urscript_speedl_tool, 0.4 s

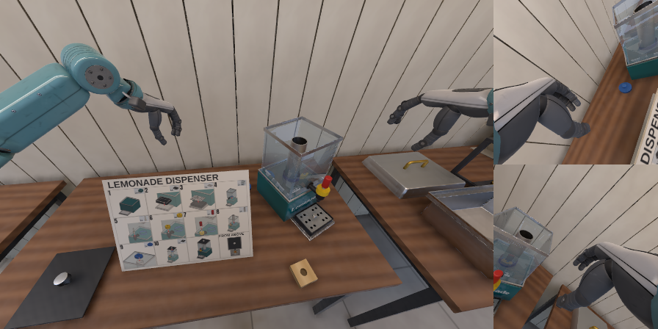R 390 200 358, -5 95 31, -15 -31 94, 71, tips 16 4 125, 22 90 126, 4 89 125. L -234 258 437, 0 100 0, -36 0 -93, 39, tips 15 -20 125, 21 -74 125, 4 -74 126. Base. Head 6 40. Camera 602, 0 65 76, 100 0 0

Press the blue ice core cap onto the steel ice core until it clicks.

speedl(in_tool([0.000, 0.000, 0.000, 0.00, 0.00, 0.00]), a=5) # right
rq_move(66) # right
set_thumb([0.000, 0.000, 0.000]) # right
set_index([0.000, 0.000, 0.000]) # right
set_middle([0.000, 0.000, 0.000]) # right
speedl(in_tool([0.000, 0.000, 0.000, 0.00, 0.00, 0.00]), a=5) # left
rq_move(151) # left
set_thumb([0.000, 0.000, 0.000]) # left
set_index([0.000, 0.000, 0.000]) # left
set_middle([0.000, 0.000, 0.000]) # left
set_base([0.031, 0.159, -0.605])
set_head([0.00, 0.00])
